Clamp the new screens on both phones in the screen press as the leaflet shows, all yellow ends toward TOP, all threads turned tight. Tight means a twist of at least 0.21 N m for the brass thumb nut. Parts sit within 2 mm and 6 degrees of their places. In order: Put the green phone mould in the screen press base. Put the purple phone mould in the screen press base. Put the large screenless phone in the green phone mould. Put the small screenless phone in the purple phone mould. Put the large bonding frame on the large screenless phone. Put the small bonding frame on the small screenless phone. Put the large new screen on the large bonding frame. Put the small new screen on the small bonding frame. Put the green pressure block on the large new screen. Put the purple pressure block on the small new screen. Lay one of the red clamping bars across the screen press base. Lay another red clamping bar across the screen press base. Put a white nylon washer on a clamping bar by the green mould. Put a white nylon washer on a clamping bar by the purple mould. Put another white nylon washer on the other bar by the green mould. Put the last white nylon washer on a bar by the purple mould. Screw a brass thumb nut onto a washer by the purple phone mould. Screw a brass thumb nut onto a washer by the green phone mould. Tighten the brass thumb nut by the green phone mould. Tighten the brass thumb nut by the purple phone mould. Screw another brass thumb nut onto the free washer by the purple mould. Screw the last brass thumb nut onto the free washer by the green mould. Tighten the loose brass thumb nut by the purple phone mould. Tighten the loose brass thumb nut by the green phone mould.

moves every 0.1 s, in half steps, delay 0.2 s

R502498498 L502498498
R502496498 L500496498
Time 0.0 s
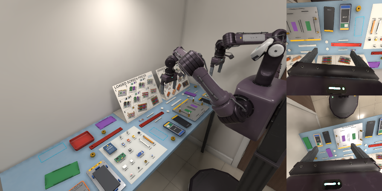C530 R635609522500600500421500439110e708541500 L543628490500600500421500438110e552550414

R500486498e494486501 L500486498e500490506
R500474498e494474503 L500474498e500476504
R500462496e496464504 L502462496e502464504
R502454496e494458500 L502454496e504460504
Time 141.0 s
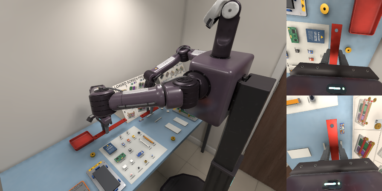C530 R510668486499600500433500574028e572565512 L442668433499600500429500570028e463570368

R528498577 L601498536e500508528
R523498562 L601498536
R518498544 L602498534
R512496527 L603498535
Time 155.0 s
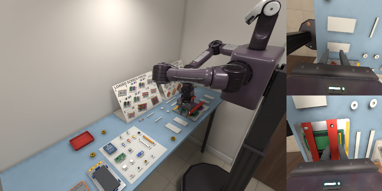C530 R584672514500600500429500571028e639566547 L570668468500600500429500571035e522566423

R502502498
hold
hold
hold
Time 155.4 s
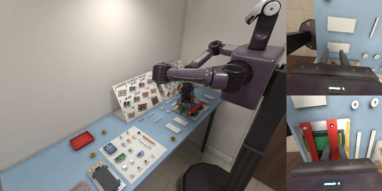C530 R584673514500600500429500571028e639566547 L570668468500600500429500571035e522566423

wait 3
R502494500
R502490500
R504490500
R506492502
R507494507
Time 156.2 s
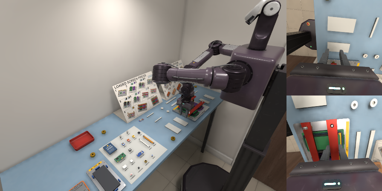C530 R584672514500600500429500571028e639566547 L570668468500600500429500571035e522566423

R509496507
R511498507
R511498507
R509498507
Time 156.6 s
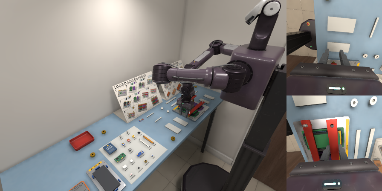C530 R586671516500600500429500571028e641565548 L570668468500600500429500571035e522566423

R509498507
R507498507
R506498504
hold
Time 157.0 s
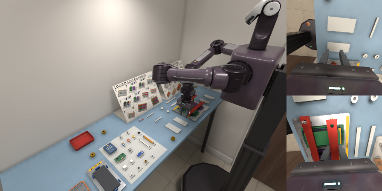C530 R587671518500600500429500571028e643565549 L570668468500600500429500571035e522566423

hold
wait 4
R502500498
R504504498
R504506498
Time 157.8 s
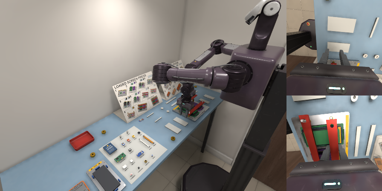C530 R588671518500600500429500571028e643565549 L570668468500600500429500571035e522566423

R502506498
hold
hold
hold
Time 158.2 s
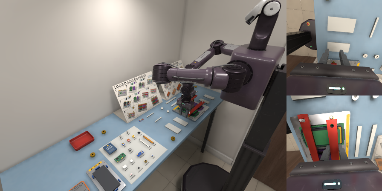C530 R588673518501600501429500571028e643565549 L570668468500600500429500571035e522566423

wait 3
R500496498
R500492498
R500490498
R499490494
R495494492
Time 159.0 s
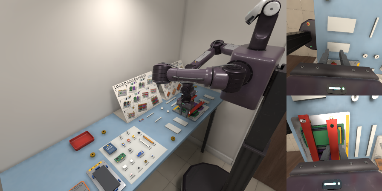C530 R588672518500600500429500571028e643565549 L570668468500600500429500571035e522566423

R493496491
R493498491
R495498492
R495498490
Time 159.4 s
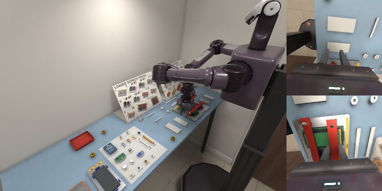C530 R586671516500600500429500571028e641565548 L570668468500600500429500571035e522566423

R495498490
R495498494
R496498496
R500498496
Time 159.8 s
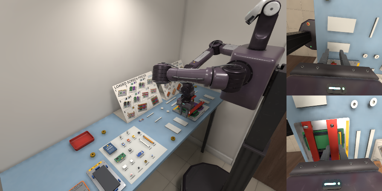C530 R584671514500600500429500571028e639565548 L570668468500600500429500571035e522566423

hold
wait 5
R502500500
R502504500
R502506498
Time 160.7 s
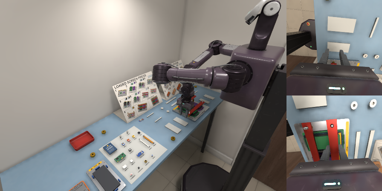C530 R584671514500600500429500571028e639566547 L570668468500600500429500571035e522566423

R502504498
R502502500
hold
hold
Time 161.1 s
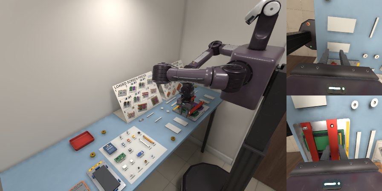C530 R584673514500600500429500571028e639566547 L570668468500600500429500571035e522566423

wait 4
R502492498
R504490500
R506490502
R510492505
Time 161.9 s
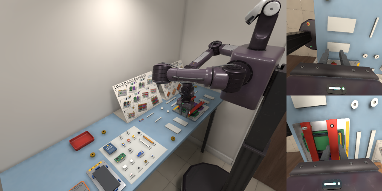C530 R584672514500600500429500571028e639566547 L570668468500600500429500571035e522566423

R511494507
R511498509
R511498509
R511498507
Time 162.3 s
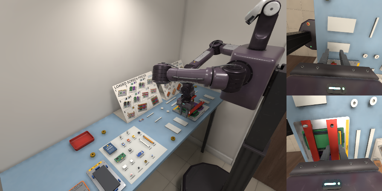C530 R586671516500600500429500571028e641565549 L570668468500600500429500571035e522566423

R509498507
R508498505
hold
hold
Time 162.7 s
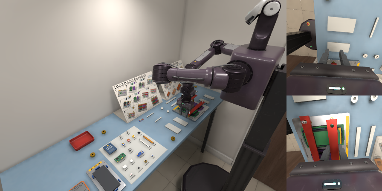C530 R587671518500600500429500571028e643565549 L570668468500600500429500571035e522566423

R502498498
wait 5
R499498494
R493498489
R489498487
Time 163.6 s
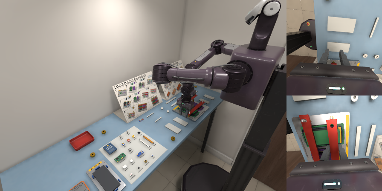C530 R588671517500600500429500571028e643565549 L570668468500600500429500571035e522566423

R489498487
R489498487
R493498489
R497498494
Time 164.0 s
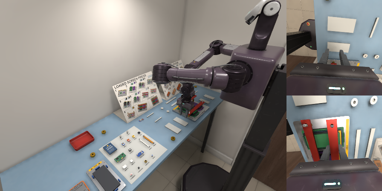C530 R585671515500600500429500571028e640566548 L570668468500600500429500571035e522566423

hold
hold
hold
hold
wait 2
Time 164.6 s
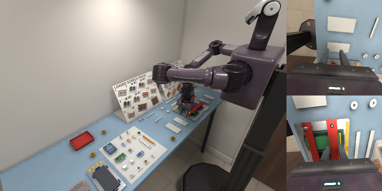C530 R584671514500600500429500571028e639566547 L570668468500600500429500571035e522566423

R502500498
R502504498
R504506500
R502504500
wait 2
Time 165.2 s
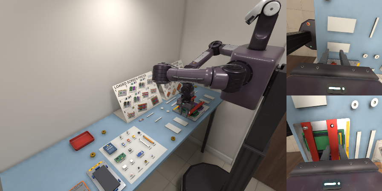C530 R584673514500600500429500571028e639567547 L570668468500600500429500571035e522566423

R502498498
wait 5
R502494500
R504490500
R506490502
R508492505
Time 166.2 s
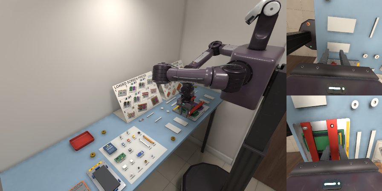C530 R584672514500600500429500571028e639566548 L570668468500600500429500571035e522566423

R511494507
R513496509
R511498509
R511498509
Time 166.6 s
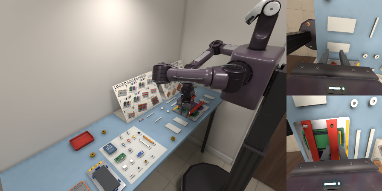C530 R586671516500600500429500571028e642565549 L570668468500600500429500571035e522566423

R509498507
R508498505
hold
hold
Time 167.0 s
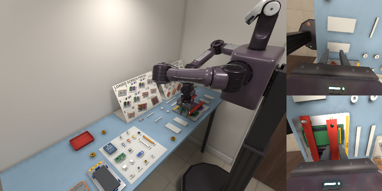C530 R588671518500600500429500571028e644565549 L570668468500600500429500571035e522566423

hold
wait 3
R497498494
R493498489e483494493
R491498487e479498490
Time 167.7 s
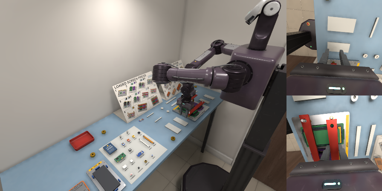C530 R587671517500600500429500571028e643565549 L570668468500600500429500571035e522566423

R487498485
R489498485
R493498489
L502498500
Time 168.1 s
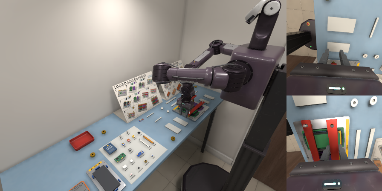C530 R585671515500600500429500571028e640565548 L570668468500600500429500570035e522566423

hold
R502498498
hold
hold
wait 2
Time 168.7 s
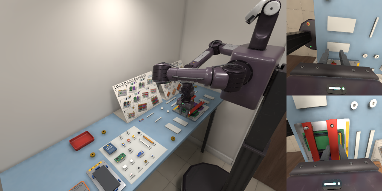C530 R584671514500600500429500571028e639565547 L570668468500600500429500571035e522566423

hold
R502502500
R502504500
R502504498
R502504498
hold
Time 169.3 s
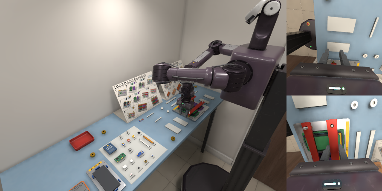C530 R584672514500600500429500571028e639566547 L570668468500600500429500571035e522566423

hold
hold
R502498500
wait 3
R502504498
R502512498
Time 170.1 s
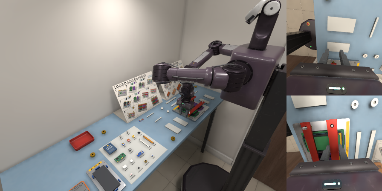C530 R584673514500600500429500571028e639566547 L570668468500600500429500571035e522566423

R502514498
R502512500
R502508500
R500502500
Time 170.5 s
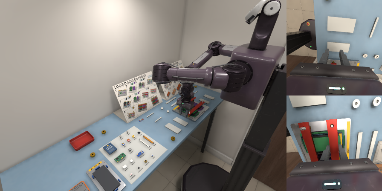C530 R584676514500600500429500571028e638568547 L570668468500600500429500571035e522566423

R502498500
R504498500
R504498498
R502498496
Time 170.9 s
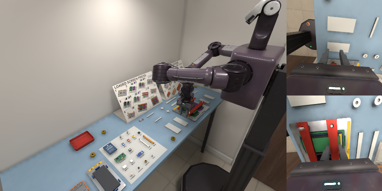C530 R584677514500600500429500571028e638568547 L570668468500600500429500571035e522566423

R500500496
R498500498
R500500500
R502500500
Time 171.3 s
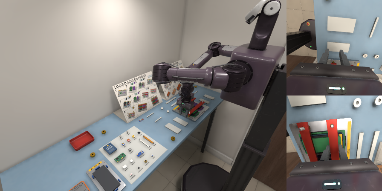C530 R584677514500600500429500571028e638568547 L570668468500600500429500571035e522566423

R502502500
R502502498500498500510
R502500498500498500507
hold
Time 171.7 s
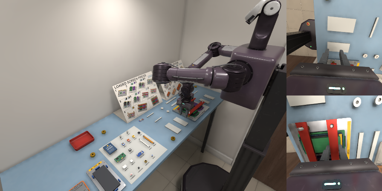C530 R584678514500600500429500570028e638569547 L570668468500600500429500571035e522566423

hold
hold
hold
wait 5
R502488498500500500503
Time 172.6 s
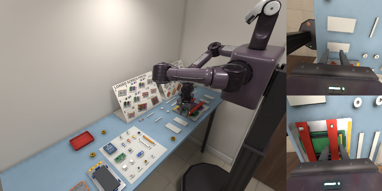C530 R584678514500600500429500570035e638569546 L570668468500600500429500571035e522566423

R504476500 L502500498500500500503
R507468511
R514464523 L500498500
R523466542 L497498508
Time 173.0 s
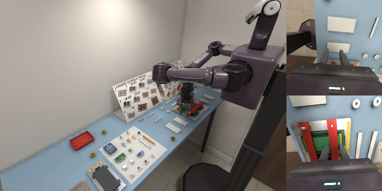C530 R584673515500600500429500570035e640566548 L570668468500600500429500571035e522566423

R529474561 L493498517
R536484577 L483498535
R541494586 L472498552
R541498590 L462500569e511492533
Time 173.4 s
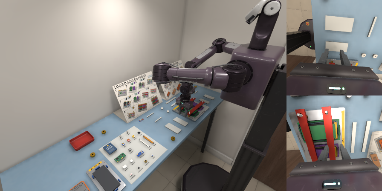C530 R590668528500600500429500570038e650561552 L567668473500600500429500570038e522566424

R541500590 L455500581e517490540
R543498590 L451498584
R541498586 L453496582
R536498575e524492502 L460498573
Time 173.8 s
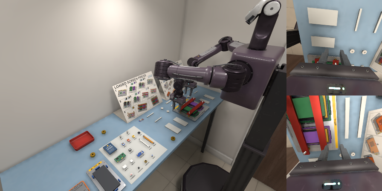C530 R599668549500600500429500570038e663560555 L557668490500600500429501571038e526564432

R529498561 L465498561
R521498542 L475498540
R514498523 L484498523
R505496508 L493498509
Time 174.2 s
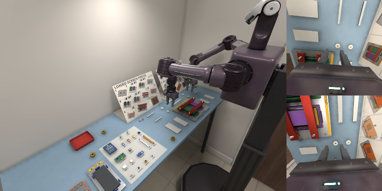C530 R606668563500600500429500570038e669558555 L549668504501600499429501570038e530565441

L498498500
L498500496502500500500
hold
hold
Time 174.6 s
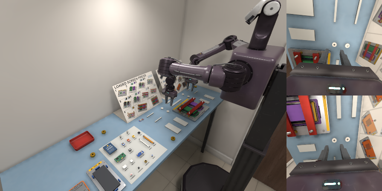C530 R607668564500600500429500570038e669558555 L548668506500600500429500571038e531565441

R500498498
hold
R498498496 L500498496
hold
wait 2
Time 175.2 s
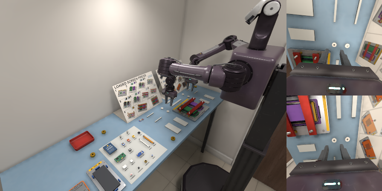C530 R606668564500600500429500570038e669558555 L548668506500600500429500571038e530565441

hold
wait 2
R500506498 L500506496
R500516498 L500518496
R500530498 L500532496
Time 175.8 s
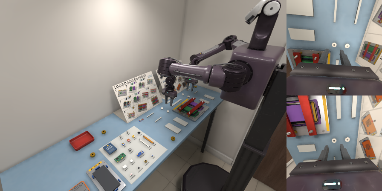C530 R606668564500600500429500570038e669559555 L548668506500600500429500571038e530566441

R500542498 L500544498
R502552496 L500552498
R500552498 L500552498e515526517
R500542496 L500542496
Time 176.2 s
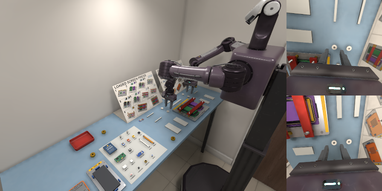C530 R606678564500600500429500570038e666563555 L548678506501600500429500571038e532571443

R502528496 L500530496
R500516496 L500518496
R500506498 L500508496
R500500498
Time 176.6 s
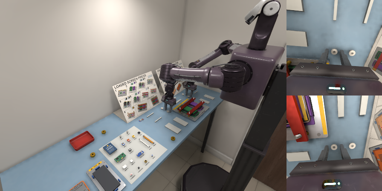C530 R606685564500600500429500570038e664568555 L548685506500600500429500571038e534575444

hold
R500498498500500500478 L500498498500500500478
hold
hold
hold
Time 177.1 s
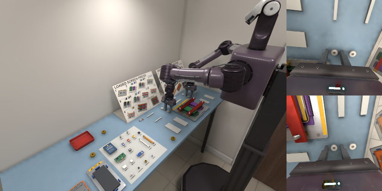C530 R606685565500600500429500570038e663568555 L548686506500600500429500571038e534575445

hold
hold
hold
hold
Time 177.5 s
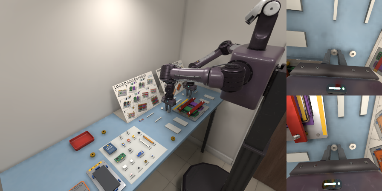C530 R606685564500600500429500570021e663568555 L548686506500600500429500571021e534575445

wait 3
R502486496 L500488496
R500472496 L500474496
R500450496502504500500 L502456496
R503436490500510498500 L506442497500504500500
R503436482500522498500 L521438494500514500500
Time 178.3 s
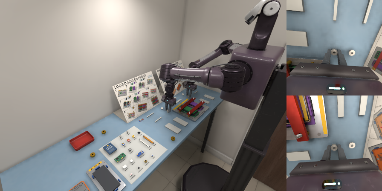C530 R606681564500600500429500570021e666565555 L548682506500600500429500571021e532572443

R504444470500538500500 L537444491500524500500
R510464457500560500500e514492499 L557460487500536502500
R510484447500576500500 L571478486500544500500
R511494441500584500500 L573496486500546500500
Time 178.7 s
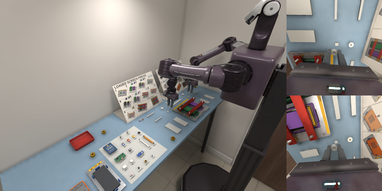C530 R607668560500600500447500585021e671560555 L554670505500600501440500580021e532565443

R511500441500586500500 L565508485498542500500
R511504445500580500500 L547512490500530500500
R508508451500568500500 L527516492500518500500
R505510464500550500500 L513514493500508498500
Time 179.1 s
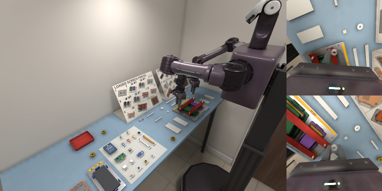C530 R610668547500600500508500600021e674564556 L570669502500600500469500595021e535564447

R502514476500532500500 L504508496
R501514486500516500500
R502510494 L500500498
hold
